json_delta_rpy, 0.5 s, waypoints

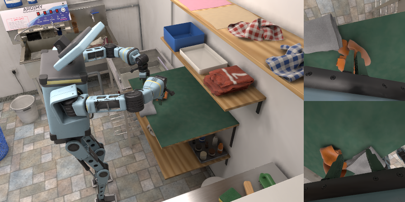R 562 -93 1004, 12 28 -95, -57 -77 -29, 56. L 503 125 1009, 2 1 -100, 38 92 2, 5. Base. Camera 157 -1357 2092, 20 75 -64, 95 -30 -5

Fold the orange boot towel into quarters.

{"right": {"position": {"x": 7.1, "y": -16.6, "z": -15.3}, "rotation": {"roll": 10.1, "pitch": -7.7, "yaw": 13.6}}, "left": {"position": {"x": 24.7, "y": -6.1, "z": 56.1}, "rotation": {"roll": 0.1, "pitch": -1.1, "yaw": -17.4}, "grip": 0.06}, "base": {"forward": -0.2, "left": 0.0, "turn_left": 0.0}}
